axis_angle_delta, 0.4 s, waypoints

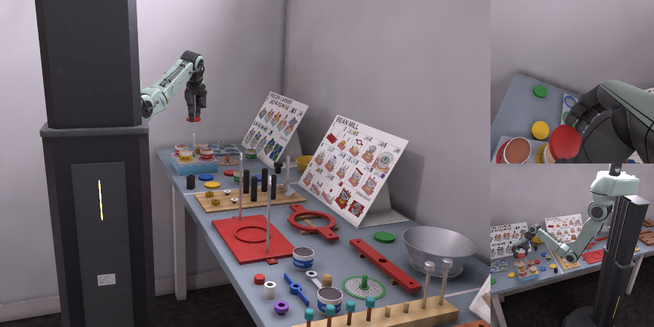R 543 -340 219, 0 0 -100, 95 -31 0, 53, tips 19 20 149, 31 91 150, 8 91 150, -13 50 72. Base. Camera -1370 -83 600, 93 -23 -29, -24 -97 2

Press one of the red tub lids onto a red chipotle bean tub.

position: 0.0 -0.1 0.0; rotation: 0.83 -0.56 0.04 0.1; gripper: 3.8; thumb: 0.1 0.5 0.0; index: 0.0 -0.2 0.0; middle: 0.0 -0.3 0.0; ring: 0.0 0.0 0.0
base: 0.0 0.0 3.7
